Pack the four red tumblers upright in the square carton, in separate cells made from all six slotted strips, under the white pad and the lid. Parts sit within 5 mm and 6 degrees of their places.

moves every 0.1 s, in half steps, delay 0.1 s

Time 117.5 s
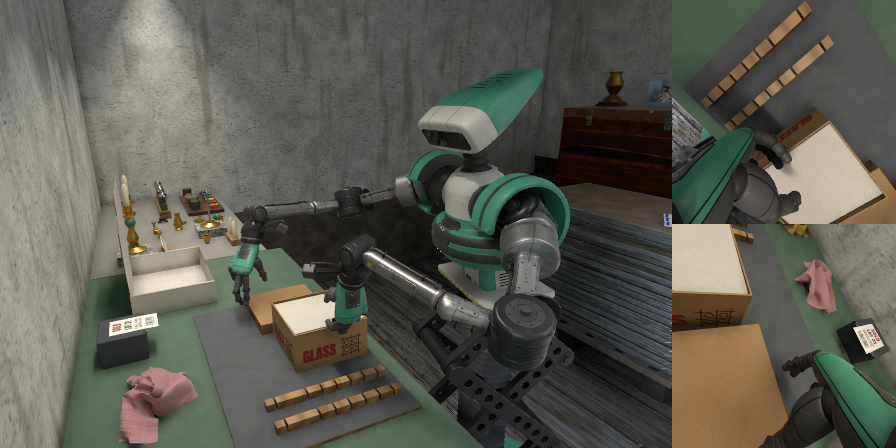C518 R436646551511597523459525412096t515490624i524603625m506603625r490540566l479540559e508596608 L493629489464548580480412543036t515478625i524428625m506428625r490460566l479461560e572600412

L501498502
L506488491
L509478484
L506482488
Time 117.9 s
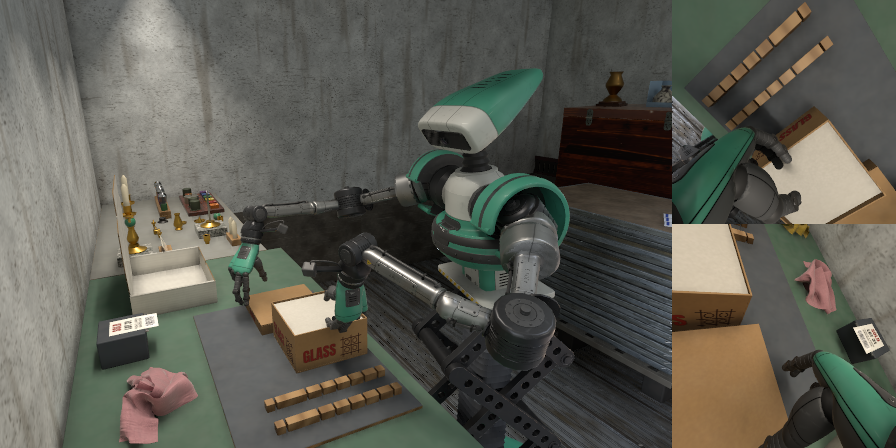C518 R436646551511597522459525412096t515490624i524603625m506603625r490540566l479540559e508596608 L494628488464548580480412543036t515478625i524428625m506428625r490460566l479461560e572600412

hold
hold
hold
hold
L500490503492510503500t500503500i500498500m500498500
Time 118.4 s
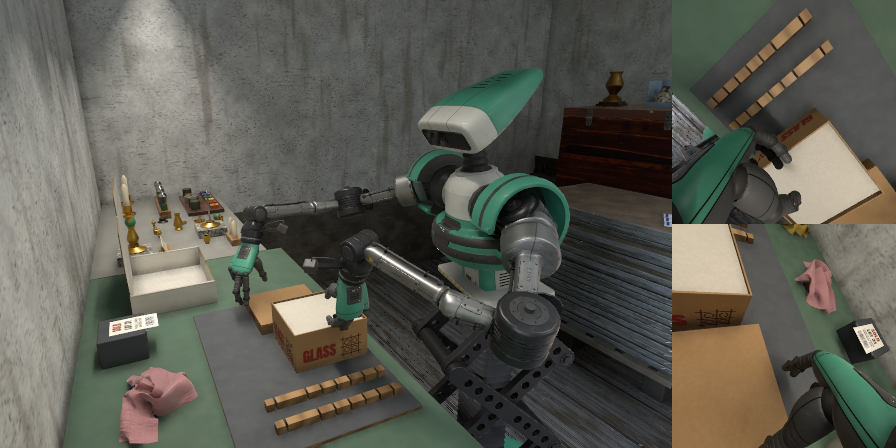C518 R436646551511597522459525412096t515490624i524603625m506603625r490540566l479540559e508596608 L494626487464548580480412543036t515478625i524428625m506428625r490460566l479461560e573598411

L497480507483520504500t500508500i500492500m500492500
L494476512477526506500t500513500i500487500m500487500
L494474516474530508500t500516500i500484500m500484500e454484515
L494476526472534509500t500518500i500483500m500483500e448482519
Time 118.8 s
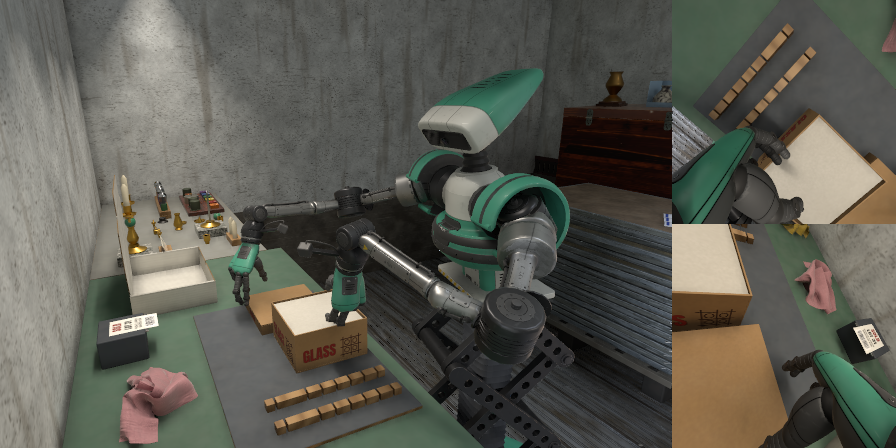C518 R436646551511597523459525412096t515490624i524603625m506603625r490540566l479540559e508596608 L494623489474556578491418556056t515488625i524417625m506417625r490460566l479461560e568597413

L492482535470536509500t500518499i500486500m500483500
L490488548465542510500m500489500
L488490560462546512500i500494500
L487492565460546513500i500497500
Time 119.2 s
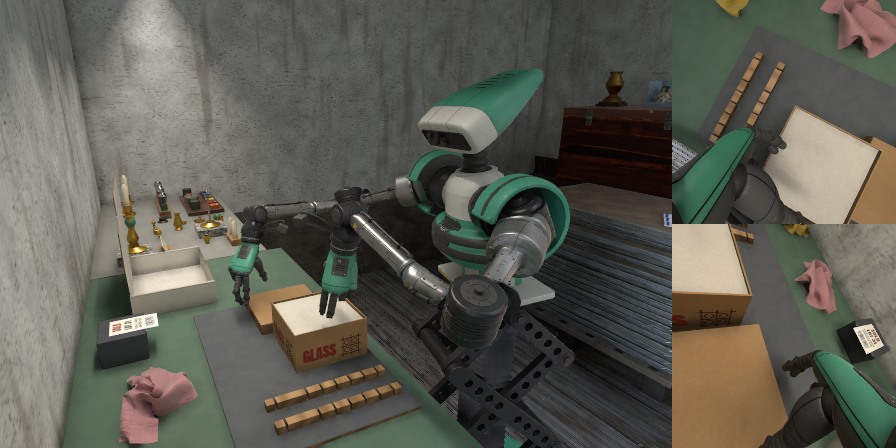C518 R436646551511597523459525412096t515490624i524603625m506603625r490540566l479540559e508596608 L493620497491573568517434573093t515508624i524401626m506399626r490460566l479461560e555594419

L490496566460544513500e431462555
L490498563464544511500e439440550
L491498560466542511500e448432548
L491500557469540512500e455448554
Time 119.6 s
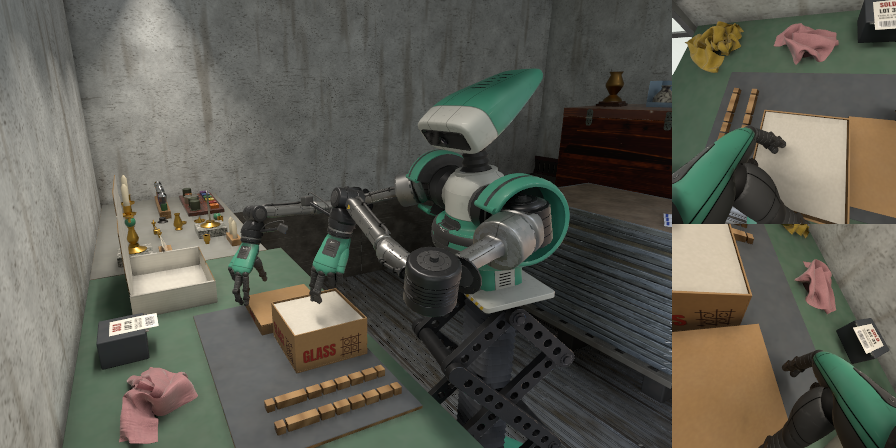C518 R436646551511597523459525412096t515490624i524603625m506603625r490540566l479540559e508596608 L491620510503589546548459578095t515509624i524398626m506398625r490460566l479461560e540586431

L494502558471542511500e461466556
L493504556474544511500
L493506556476544512500
L493508556478546510500
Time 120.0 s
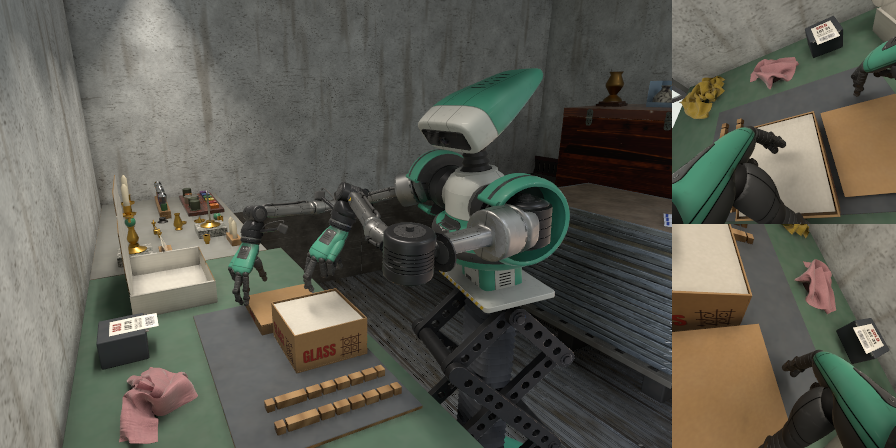C518 R436646551511597523459525412096t515490624i524603625m506603625r490540566l479540559e508596608 L489621521506597524574479564095t515509624i524398626m506398625r490460566l479461560e532577443

L493510556481548511500
L493512553485550510500
L495516552487550509500e491490526
L495518552489552508500e491498526
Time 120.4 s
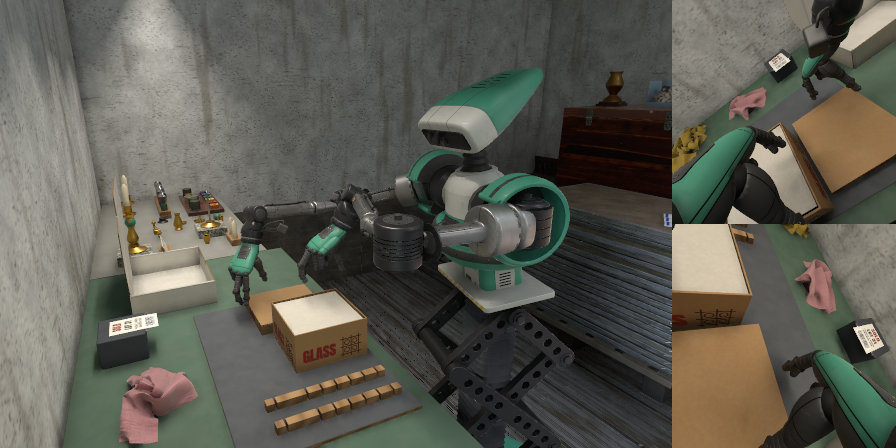C518 R436646551511597523459525412096t515490624i524603625m506603625r490540566l479540559e508596608 L488624532504600509593493535095t515509624i524398626m506398625r490460566l479461560e528575452

L495518552490552507500e493508522
L494518551490552507500
L495516552490552507500
L495518552490552507500
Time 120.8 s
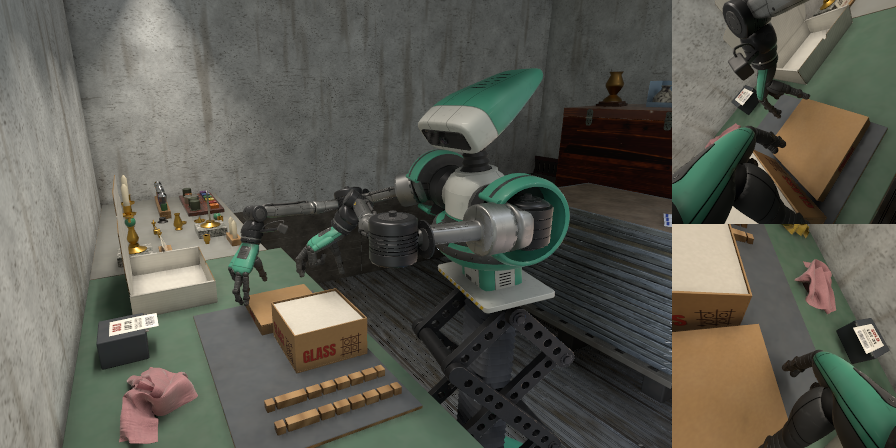C518 R436646551511597523459525412096t515490624i524603625m506603625r490540566l479540559e508596608 L487628543500600499600499497095t515509624i524398626m506398625r490460566l479461560e526575457

L495518552490554507500
L495520552489554508500
L494522555489558508500e496498525
L494524555489560508500
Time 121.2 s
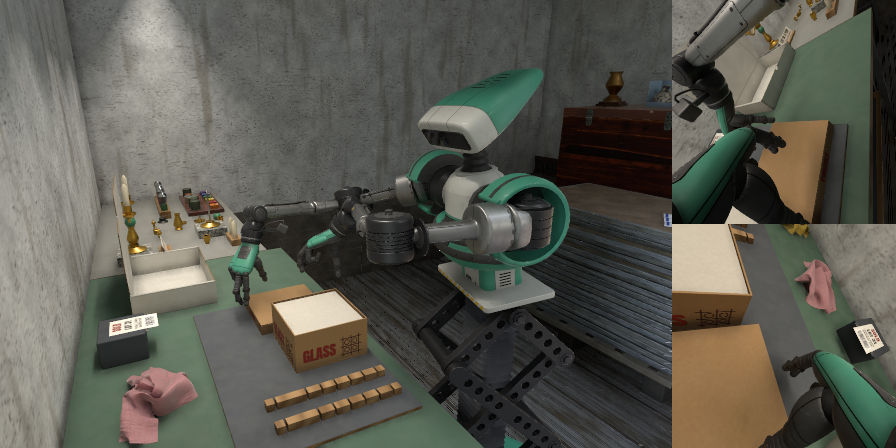C518 R436646551511597523459525412096t515490624i524603625m506603625r490540566l479540559e508596608 L486632555493599491591503458095t515509624i524398626m506398625r490460566l479461560e525576463

L495528549487560506500
L497532541489556505500
L497534531493552505500
L498538518495546503500
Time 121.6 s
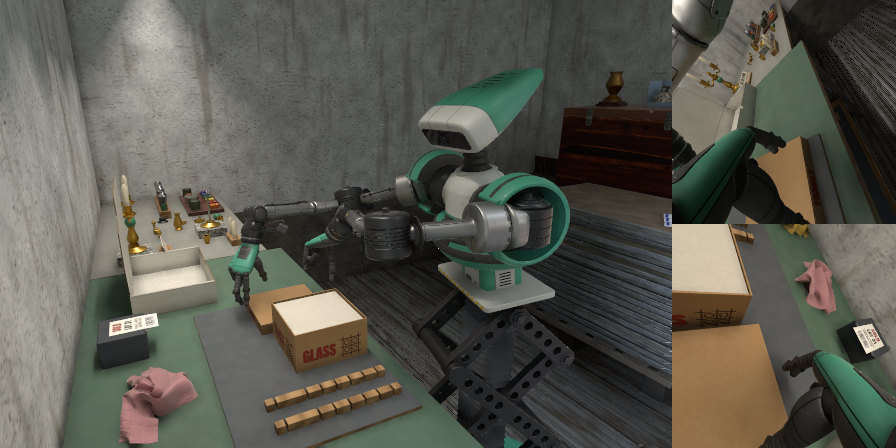C518 R436646551511597522459525412096t515490624i524603625m506603625r490540566l479540559e508595608 L484638565483598487564501423095t515509624i524398626m506398625r490460566l479461560e524577468

L500544507494542502500e500510500
L502542503494536502500
L503536500497530502500
L502520499498516501500
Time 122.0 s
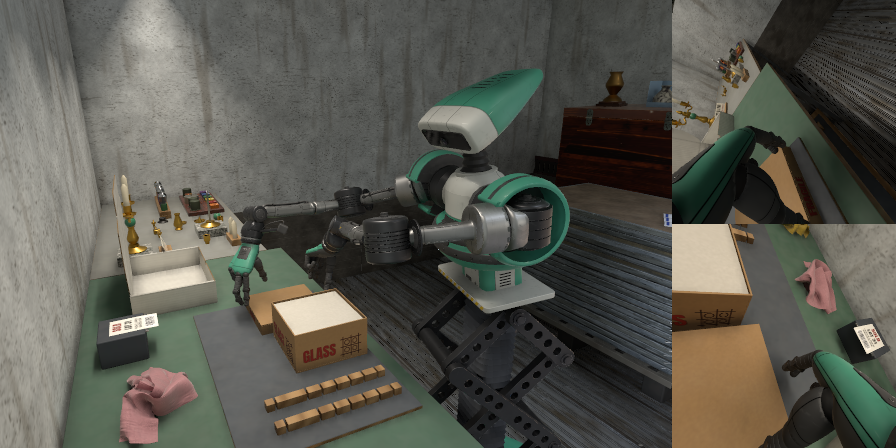C518 R436646551511597523460525412096t515490624i524603625m506603625r490540566l479540559e508596608 L484647567478597489539498408095t515509624i524398626m506398625r490460566l479461560e524579469

hold
hold
R499512498 L498512501e501520502
R497526495499500498500 L496528501499500498500e504538502
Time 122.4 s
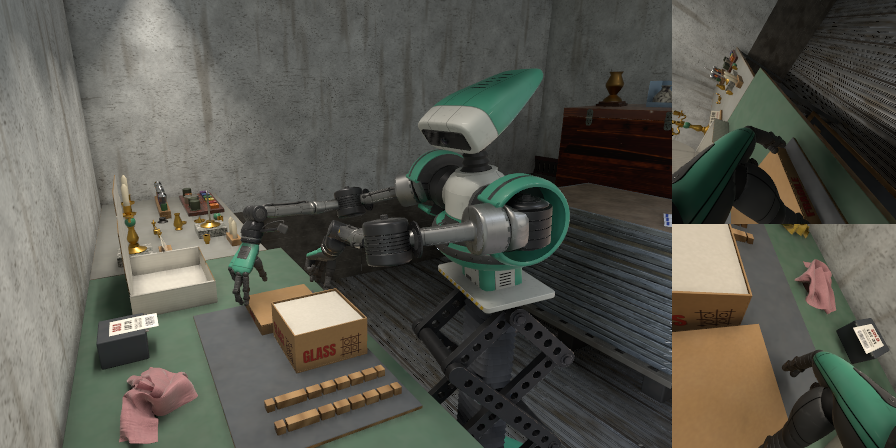C518 R436646551511597522459525412096t515490624i524603625m506603625r490540566l479540559e508596608 L484649567477597489535498406095t515509624i524398626m506398625r490460566l479461560e524580469

R500538497e502508496 L494540499e505542504
R504540502 L493540497e508540501
R510528508 L491528497e509534499
R516512506 L488512494e506522498
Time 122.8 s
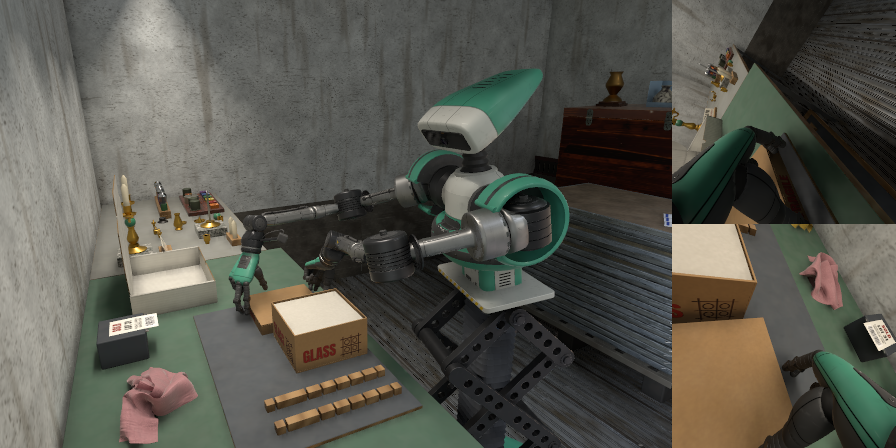C518 R437654551512597522460525412096t515490624i524603625m506603625r490540566l479540559e508597607 L483657566478597489534497406095t515509624i524398626m506398625r490460566l479461560e525589470

R513502505 L488504494
R511498505 L491500494
R507492503500500500500 L492492496
R504484502i501496501 L495482496t497499501
